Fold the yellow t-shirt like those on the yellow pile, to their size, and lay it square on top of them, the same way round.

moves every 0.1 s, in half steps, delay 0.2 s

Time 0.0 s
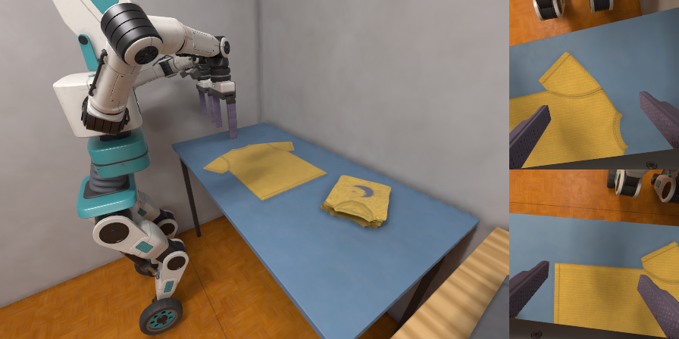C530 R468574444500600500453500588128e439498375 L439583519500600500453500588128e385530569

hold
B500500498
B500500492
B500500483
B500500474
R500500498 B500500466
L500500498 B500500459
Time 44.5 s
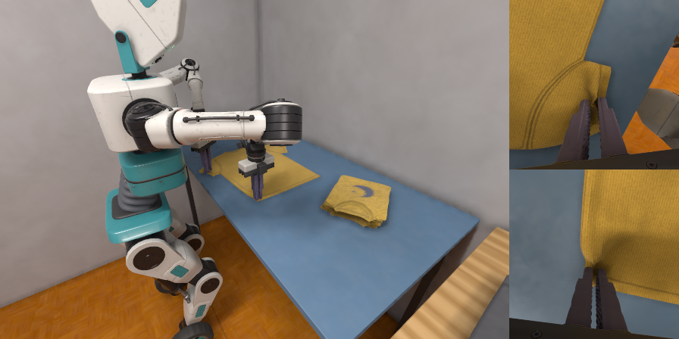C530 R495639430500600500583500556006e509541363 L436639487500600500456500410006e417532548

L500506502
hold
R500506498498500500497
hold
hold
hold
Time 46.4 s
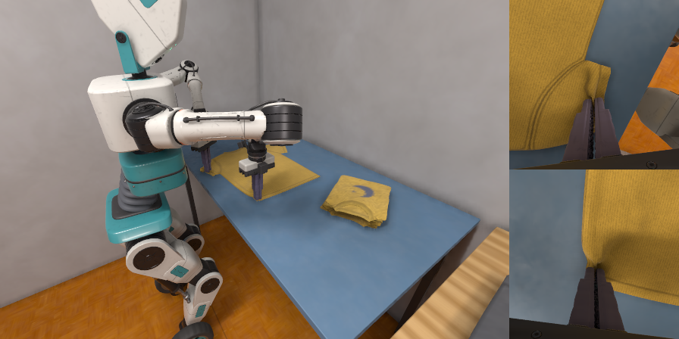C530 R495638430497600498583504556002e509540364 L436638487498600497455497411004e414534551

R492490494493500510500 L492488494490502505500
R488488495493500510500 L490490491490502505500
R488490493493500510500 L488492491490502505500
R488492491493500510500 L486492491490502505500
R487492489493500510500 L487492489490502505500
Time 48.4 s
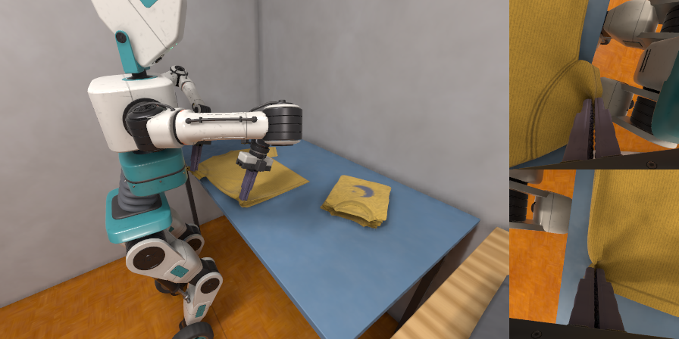C530 R481632420465591477575542550002e510542367 L422632477478591465453458422004e399540558

hold
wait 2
L502496502500502500500
R500498502498500502500 L504492504498504502500
R502496502 L508488504498506502500
R504496502498500504500 L510484507498508504500
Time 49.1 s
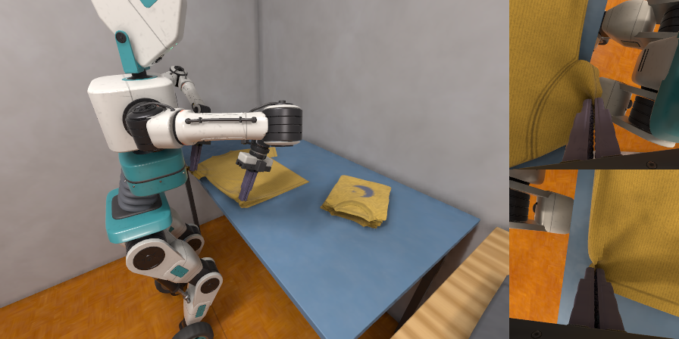C530 R481632420464590476575543550002e510542367 L422631478477590464452457423004e398539558

R506496502 L512480509498510504500
R506494504498500504500 L515476511498510504500
R506494504498500504500 L515474511498512504500
R506494504498500504500 L517474513498514504500e516482493
R508494504498500504500 L519474513498514504500e516484493
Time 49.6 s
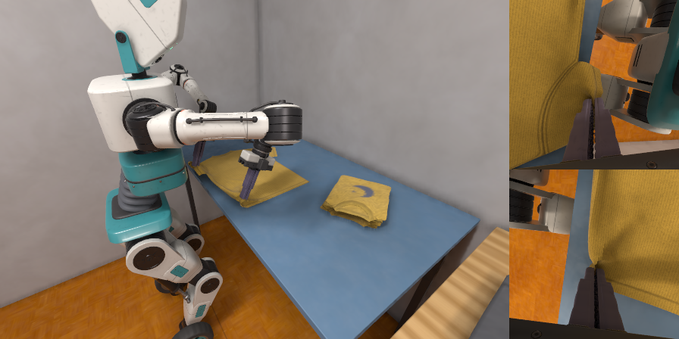C530 R482631421462589475574546549002e510543369 L425625480471589465447454429004e400537558

R508494504496500506500 L519474513496512506500
R508496506 L521474515496514506500
R508494506498500504500 L521476515498514504500
R508496504498500504500 L523478515498514504500
R508496504496500506500 L523478517496514506500
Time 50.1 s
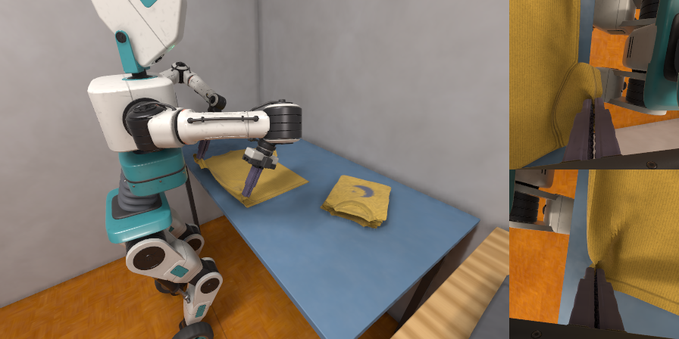C530 R484629423458586472572550548002e511543371 L431618484463587467440450437004e405535556

R508498504496500506500 L525480517496512506500
R510498507498502504500 L525482517498512504500
R510498505498502504500 L527484517498514504500
R508498504496500504500 L529488518498514504500
R508500506496500504500 L529492520498514506500
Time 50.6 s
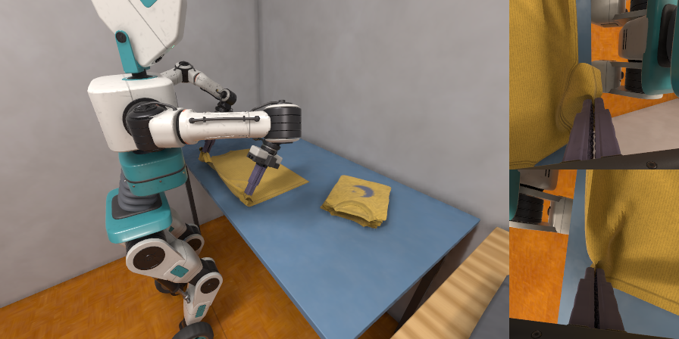C530 R486628424454584470570555546002e511544374 L438613489455584469435445447004e411534553

R510500507498500504500 L529496520498514504500
R510500505498500504500 L529498520498514504500
R508500506498500504500 L529502520498514504500
R508502506498500506500 L531506520496514504500
R510504505496500506500 L531510518496514504500e531506478
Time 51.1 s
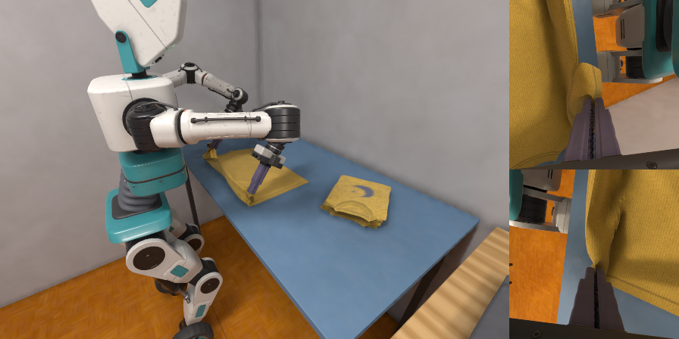C530 R489628426451581468568559544002e511545378 L446611494447581473432441457004e419536548

R510504505496500504500e501500520 L529512518498512504500
R508504504498500504500 L527514517498514504500
R508504506498500504500 L525520517498514504500
R508504506498500504500 L525522517498514504500
R508504506498500504500 L525522517498514504500
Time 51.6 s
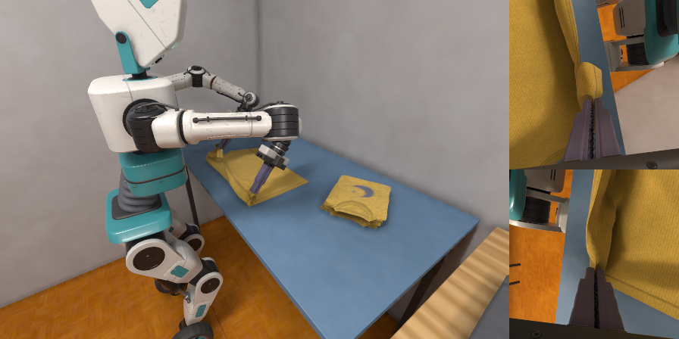C530 R491629427447578466565563542002e511547383 L454615499441577477430437468004e428540542

R506506504496500504500 L523524515498514504500
R508508504496500504500 L521526513498514504500
R508508504498500504500 L521526513498512504500
R508506504498500504500 L521526513498512504500
R506506504498500504500 L519528513498514504500
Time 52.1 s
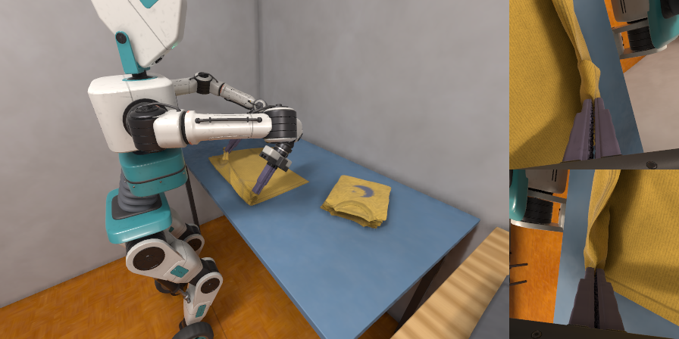C530 R493631428444574464562567540002e511550387 L461622503434574483429432479004e436547534

R506506504498500504500 L517528513498514504500
R506506504498500504500 L515524511498512502500
R504506502496500504500 L514522509498510502500
R504506502 L512518507498508502500
R502504502498500502500 L510514505500508502500
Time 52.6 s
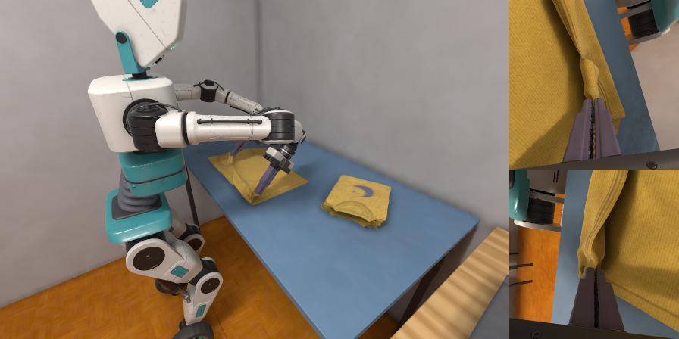C530 R495632429441571462560570539002e510553391 L465628506431571489430430488004e442554524

R502502500 L506510504
L502506502500502500500
hold
L500500500
hold
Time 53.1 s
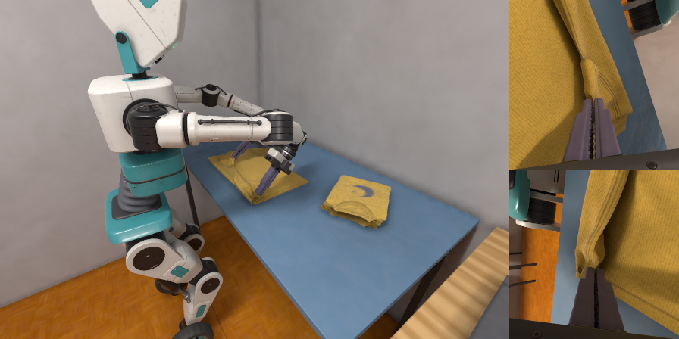C530 R495633430441571461560571538002e510554393 L466631507430571491430429491004e443556520

R500500500500500502500
hold
hold
hold
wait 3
R504498502
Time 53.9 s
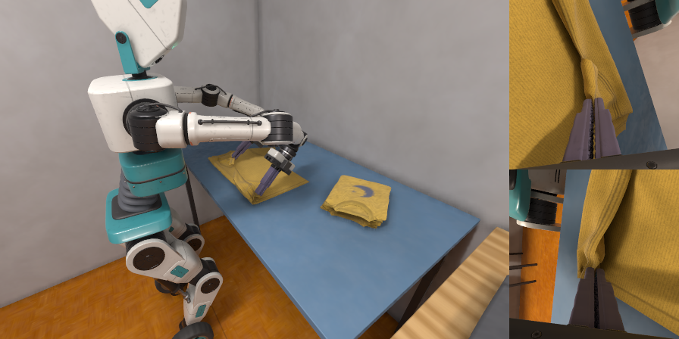C530 R495633430440570461559571538002e509554393 L466631507430571491430429491004e443556521

R508498504 L502500502
R510500507500500502500 L504502504
R510500507 L504504506
R512500505498500502500 L504506504
R512500505498500502500 L502506504
R510502505498500502500 L502506504
